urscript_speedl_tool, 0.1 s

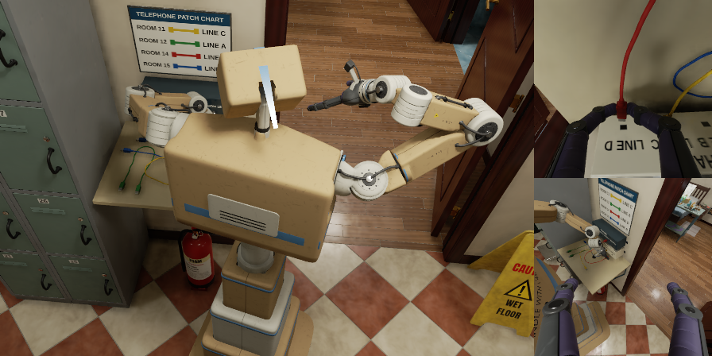R 214 796 1031, -45 60 66, 77 -12 63, 126, tips 0 -74 146, 0 74 147. L -170 1315 1355, 3 91 40, -100 0 8, 8, tips 0 11 145, 0 -14 145. Base. Camera 1383, 3 74 67, 100 -4 0

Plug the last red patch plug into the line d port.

speedl(in_tool([0.000, 0.000, 0.000, 0.00, 0.00, 0.00]), a=5) # right
rq_move(0) # right
set_thumb([0.000, 0.000, 0.000]) # right
set_index([0.000, 0.000, 0.000]) # right
speedl(in_tool([-0.022, -0.002, 0.011, -0.01, 0.02, -0.03]), a=5) # left
rq_move(255) # left
set_thumb([0.000, 0.000, 0.000]) # left
set_index([0.000, 0.000, 0.000]) # left
set_base([0.000, 0.000, 0.00])
